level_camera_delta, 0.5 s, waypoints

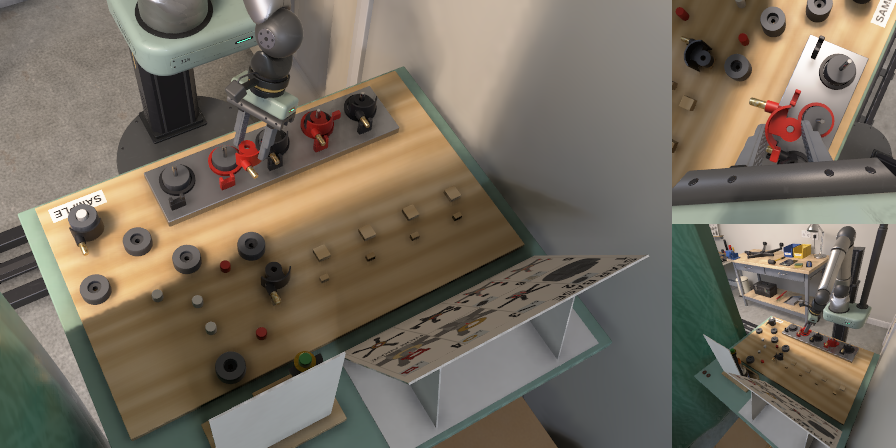R -69 1080 783, -20 93 -32, -85 0 53, 43. Camera 1988, 6 86 50, 100 -7 0

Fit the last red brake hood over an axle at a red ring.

R456515522501513500488
